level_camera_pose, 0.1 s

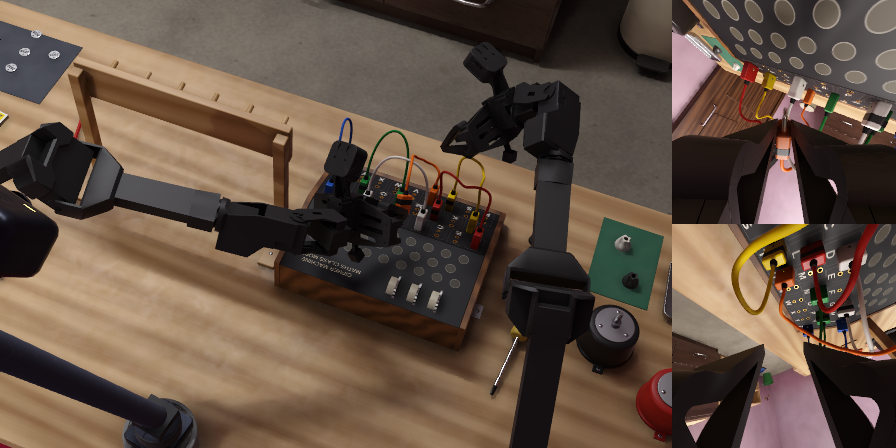R 226 1115 933, -58 77 27, -65 -24 -73, 35. L 141 1134 811, 73 45 51, -68 44 59, 11. Camera 1271, 4 82 57, 100 -4 0
R557779483442577527435476427035 L535784453573545551432544559011

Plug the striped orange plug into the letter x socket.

R553773481447581527427474436035 L535784453573545551432544559007
